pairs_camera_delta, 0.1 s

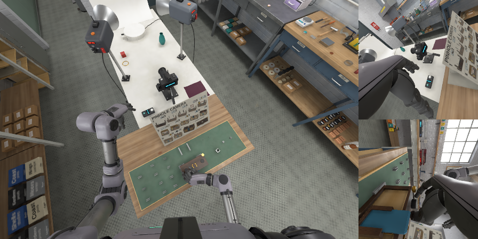R 48 323 759, -54 -38 75, -82 41 -39, 22, tips 15 21 124, 23 73 125, 5 44 70, -12 42 61, -27 38 57. L -286 -9 669, 0 36 93, -29 89 -34, 96, tips 15 12 123, 26 -105 124, 5 -106 125, -16 -106 122, -40 -102 103. Base. Head -3 69. Camera 939, 0 -36 -93

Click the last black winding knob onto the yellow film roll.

R: position x=+0 y=-1 z=-2 grip=+2 thumb thumb_x=+0 thumb_y=-3 thumb_z=+0 index index_x=+0 index_y=+0 index_z=+0 middle middle_x=+0 middle_y=-1 middle_z=+4 ring ring_x=+0 ring_y=-1 ring_z=+4 little little_x=+0 little_y=-1 little_z=+3 | base forward=+0 left=+0 turn_left=+0.0
